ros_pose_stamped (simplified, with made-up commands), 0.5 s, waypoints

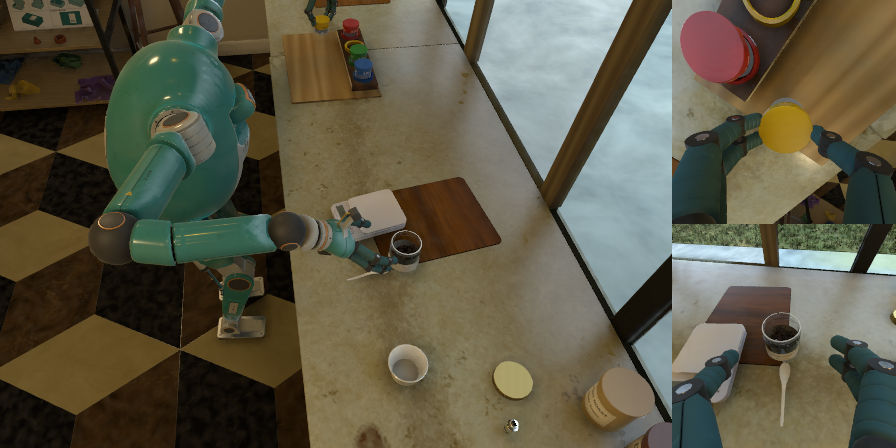R 447 -483 125, 80 22 -56, 28 -96 2, 101, tips 0 -60 146, 12 59 147, -12 59 147. L 413 527 90, 2 1 -100, -80 -61 -3, 48, tips 0 36 144, 12 -30 146, -12 -29 146. Base. Camera 283 -1107 983, 7 62 -78, 99 -10 1
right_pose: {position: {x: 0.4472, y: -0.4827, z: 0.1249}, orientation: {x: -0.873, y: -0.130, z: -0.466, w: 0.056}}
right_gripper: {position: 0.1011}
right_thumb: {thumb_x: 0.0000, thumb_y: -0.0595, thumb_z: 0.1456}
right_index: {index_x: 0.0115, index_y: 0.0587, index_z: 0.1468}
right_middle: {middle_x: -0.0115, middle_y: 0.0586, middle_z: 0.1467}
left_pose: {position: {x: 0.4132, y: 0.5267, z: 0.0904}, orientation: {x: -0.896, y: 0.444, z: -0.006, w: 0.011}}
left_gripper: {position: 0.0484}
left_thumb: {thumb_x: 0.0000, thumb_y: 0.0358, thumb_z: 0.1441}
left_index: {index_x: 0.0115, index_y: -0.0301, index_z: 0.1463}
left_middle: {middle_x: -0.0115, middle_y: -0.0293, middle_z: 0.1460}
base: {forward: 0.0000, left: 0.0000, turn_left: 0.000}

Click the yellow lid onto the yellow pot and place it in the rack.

right_pose: {position: {x: 0.4472, y: -0.4824, z: 0.1242}, orientation: {x: -0.874, y: -0.130, z: -0.466, w: 0.056}}
right_gripper: {position: 0.1018}
right_thumb: {thumb_x: 0.0000, thumb_y: -0.0605, thumb_z: 0.1455}
right_index: {index_x: 0.0115, index_y: 0.0584, index_z: 0.1465}
right_middle: {middle_x: -0.0115, middle_y: 0.0590, middle_z: 0.1466}
left_pose: {position: {x: 0.4563, y: 0.4862, z: 0.1453}, orientation: {x: -0.896, y: 0.444, z: -0.007, w: 0.012}}
left_gripper: {position: 0.0335}
left_thumb: {thumb_x: 0.0000, thumb_y: -0.0077, thumb_z: 0.1251}
left_index: {index_x: 0.0115, index_y: 0.0062, index_z: 0.1323}
left_middle: {middle_x: -0.0115, middle_y: 0.0069, middle_z: 0.1315}
base: {forward: 0.0002, left: 0.0002, turn_left: 0.000}
